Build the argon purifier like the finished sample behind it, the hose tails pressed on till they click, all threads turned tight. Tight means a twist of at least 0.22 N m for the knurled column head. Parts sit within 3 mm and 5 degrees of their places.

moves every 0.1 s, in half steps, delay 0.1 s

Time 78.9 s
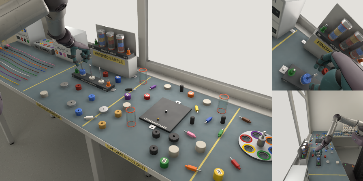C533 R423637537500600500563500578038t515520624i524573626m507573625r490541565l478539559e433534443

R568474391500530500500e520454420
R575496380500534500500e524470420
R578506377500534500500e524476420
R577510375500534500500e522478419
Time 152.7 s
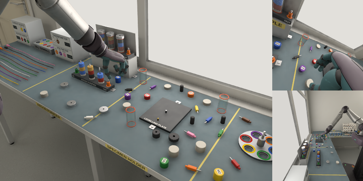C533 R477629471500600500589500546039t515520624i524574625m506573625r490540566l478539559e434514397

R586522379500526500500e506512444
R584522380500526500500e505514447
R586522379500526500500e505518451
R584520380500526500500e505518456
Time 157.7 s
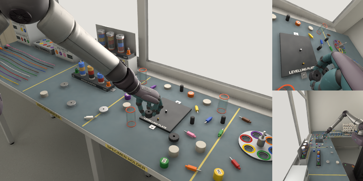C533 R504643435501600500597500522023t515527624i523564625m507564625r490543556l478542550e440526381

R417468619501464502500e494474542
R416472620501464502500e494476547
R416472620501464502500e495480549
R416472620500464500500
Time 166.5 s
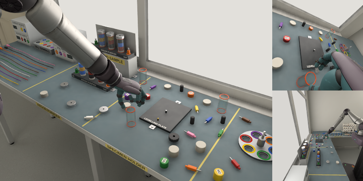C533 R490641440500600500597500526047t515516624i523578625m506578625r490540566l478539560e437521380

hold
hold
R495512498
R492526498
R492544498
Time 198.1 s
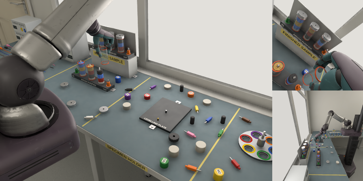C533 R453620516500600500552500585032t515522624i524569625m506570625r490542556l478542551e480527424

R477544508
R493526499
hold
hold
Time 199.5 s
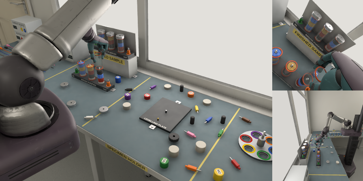C533 R449627517500600500549500587032t515522624i524569625m506570625r490542556l478542551e479530427

R501512497
R501514497
R501514497
R499514498e503516505
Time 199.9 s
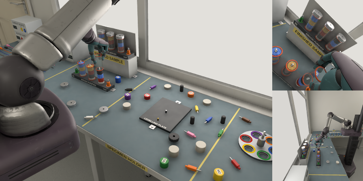C533 R449629517500600500549500587032t515522624i524569625m506570625r490542556l478542551e479532428

R499512498e503516505
R499510498
hold
hold
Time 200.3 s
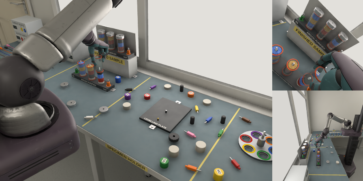C533 R449632518500600500549500587032t515522624i524569625m506570625r490542556l478542551e479534428

hold
hold
R501510497
R501522497
R501542497
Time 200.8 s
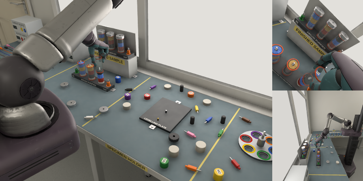C533 R449633518500600500549500587032t515522624i524569625m506570625r490542556l478542551e479535429

R498556497
R500564496
R498566497502500499500
R499554498
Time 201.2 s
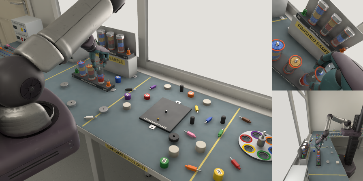C533 R449641518500600500549501587032t515522624i524569625m506570625r490542556l478542551e479540432

R501542497t501506499i499497499m500497499
R501524497t500502500i500499500m500499500
R501514497t500499500i500501500m500501500
Rt500497500i500503500m500503500
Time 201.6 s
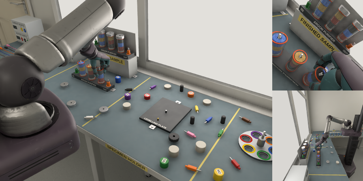C533 R449648518500600500549500587034t516521624i524570625m506570625r490542556l478542551e478543433

Rt500495500i500505500m500505500
Rt500492500i500509500m500509500r500499502l501498502
Rt500495500m500507500r500498506l500499503
Rr500500505l501498506
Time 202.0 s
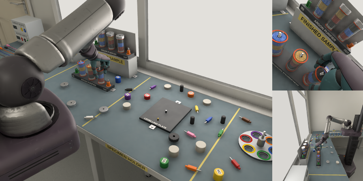C533 R449649518500600500549500587048t515515624i524577625m506578625r490542558l478541552e478544433

Rr500500503
R498488497r500500502l500500503
R498472497r500500502l500500502
R495444496r500500502l500500502e504470486
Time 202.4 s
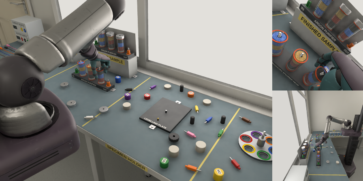C533 R449648518500600500549500587051t515514624i524580625m506580625r490541563l478540558e478543433

R489414497r500500502e503454480
R467408498500494500500
R431424500500482500500r500499501
R399456500500470500500r500499501
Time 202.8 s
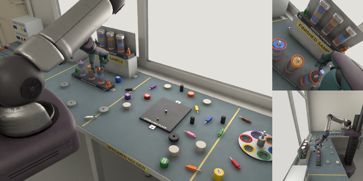C533 R447637518500600500548500588051t515514624i524580625m506580625r490541565l478539559e478536430

R375488502500464500500
R365508500500462500500
R360520501500462500500
R360526501500462500500
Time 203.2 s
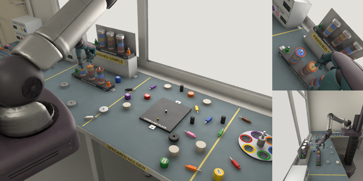C533 R430634518500600500533500594051t515514624i524580625m506580625r490540566l478539559e473535433

R362536500500460500500
R378552500500464500500e447552541
R401576499501472502500e452568541
R430586498501482502500e462574535
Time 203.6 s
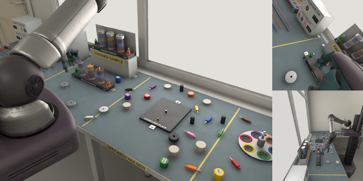C533 R407641519501600500510500600051t515514624i524580625m506580625r490540566l478539559e462543441

R460584498
R480562497
R494536497
hold
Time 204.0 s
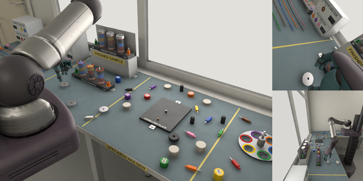C533 R400653519500600500504500600051t515514624i524580625m506580625r490540566l478539559e459552445

hold
hold
hold
R501514497
R503532496
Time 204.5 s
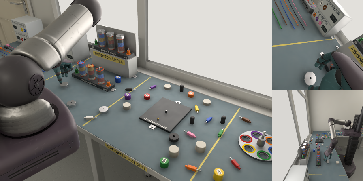C533 R400654519500600500504500600051t515514624i524580625m506580625r490540566l478539559e458552445

R503546496
R502548499t500505500i500495500m500495500
R501536497
R501522497t500505500i500495500m500495500
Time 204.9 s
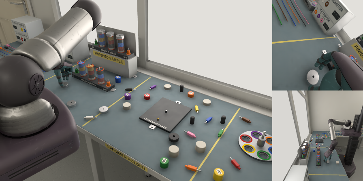C533 R400661519500600500504500600046t515516624i524577625m506577625r490540566l478539559e457557446

Rt500504500i500495500m500495500
R501502497t499504500i500495500m500495500
Rt499499500i500495500m500495500
Rt500501500i500499500m500499500
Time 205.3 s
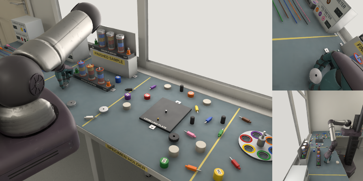C533 R400663519500600500504500600038t515519625i524572626m506572625r490540566l478539559e457558446

Rt501507499i500498499m500498499r500500499l501500499
Rt501514498i499496499m500497499r500500497l501500497
Rt501516497i499494499m500494498
Rt501514497r500500497l501500497
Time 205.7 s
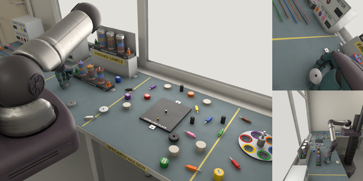C533 R400663519500600500504500600036t515521624i524572625m506571625r490540564l479539557e457558446

R499490498t501515497i499491498m500492498r500500497
R499474498t501510499i499493499m500494499l500500498
R499448498r500500497l500500498
R501418497t501510498i500494499m500495498l500500498e512450489
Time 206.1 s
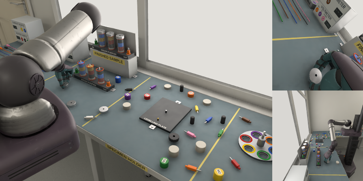C533 R400662519500600500504500600035t515520625i523571625m506571625r490540561l479540555e457556446

R506394503t501511498r500501497l500501498e518438483
R516382512e522434478
R534382527500502500500
R551392545500504500500t500513498i499494499r500501499l500501499
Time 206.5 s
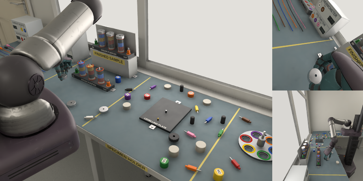C533 R402646520500600500504500600035t516520625i524571625m506570625r490541557l479541552e461546443

R566406559500508500500t501514497m500494499
R579420570500508500500t501516496i499493498m500494498r500501499l500501499
R581444574500508500500r500501499
R579474570500506500500t501515497i499492498m500493498
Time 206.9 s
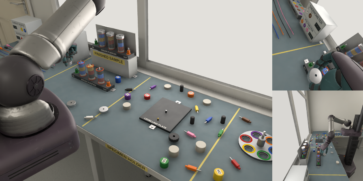C533 R410633528500600500507500600035t516521624i524571626m506571625r490541557l478542551e464541440

R561504555500506500500t500510498i499494499m500495499r499501499
R540526535
R521530516
Rt501510498r500501500
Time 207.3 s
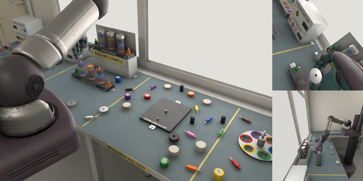C533 R421631538500600500511500599035t515521624i524571625m507571625r490542556l478542551e465545441

hold
hold
hold
R498500497
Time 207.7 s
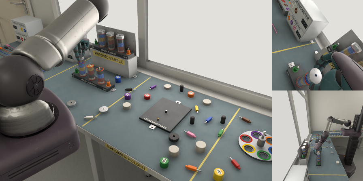C533 R422634539500600500511500599036t516521624i524571625m507571625r490543556l478542551e465547441

R500504496
R500508496
R500510496
R501512497
R499512498
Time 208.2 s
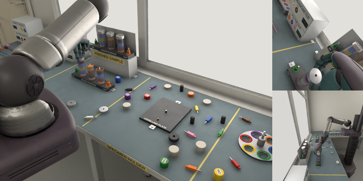C533 R422636539500600500511500599036t516521624i524571625m507571625r490543556l478542551e465548442

R501512497
R499512498
R501512497
hold
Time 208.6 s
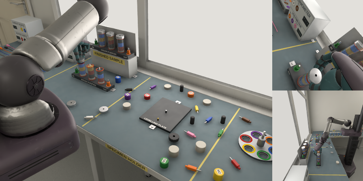C533 R422638539500600500511500599036t516521624i524571625m507571625r490543556l478542551e464549442

hold
R500504496t501513498
R499498498t501515497i499493499m499494498
Rt501516497
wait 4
R500498496500514500500
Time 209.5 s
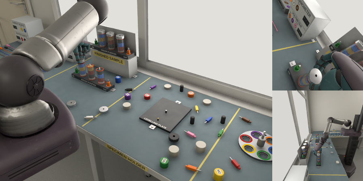C533 R422638539500600500511500599035t515520624i524571625m506570625r490543556l478542551e464550442

R500498496500528500500
R500498496500540500500
R500498496500544500500t502511498i499495499m500496499
R500498496500546500500i499494499m500495499
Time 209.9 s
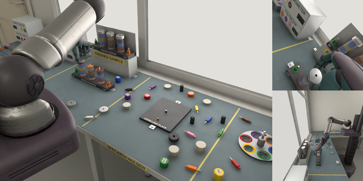C533 R422638539499600500528500596035t515521624i524571626m506571625r490543556l478542551e460548443

R500498496500544500500t501508499i500496499m500496499
R499498498499532498500t500503500i500498500m500499500
R499496498t500499500i500501500m500501500
Rt500497500i500503500m500503500
